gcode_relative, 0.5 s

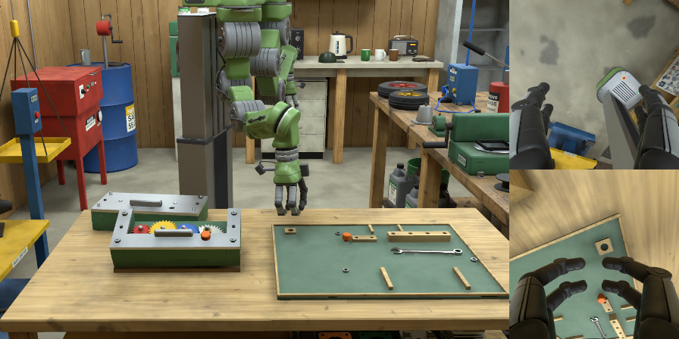R 332 -520 934, 12 -1 -99, 5 100 0, 21, tips 18 -19 131, 18 18 131, -18 18 130, -18 -18 131. L 70 467 978, 0 0 -100, 66 -76 0, 126, tips 18 74 147, 18 -74 147, -18 -74 147, -18 74 147. Base. Camera 633 -1850 1498, -28 91 -31, 96 29 0

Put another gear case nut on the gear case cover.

T1 G91 G1 X13.4 Y7.5 Z-2.8 A0.1 B0.2 C15.8 S21.0
